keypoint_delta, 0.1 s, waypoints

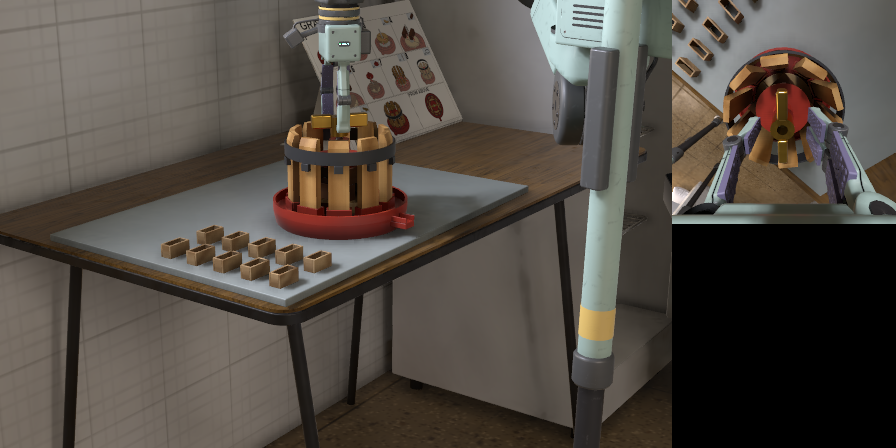R 2 373 1727, -1 100 0, -17 0 98, 59. Camera 554, 0 30 95, 100 1 0

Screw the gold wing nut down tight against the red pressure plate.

R496500507503500479496500523
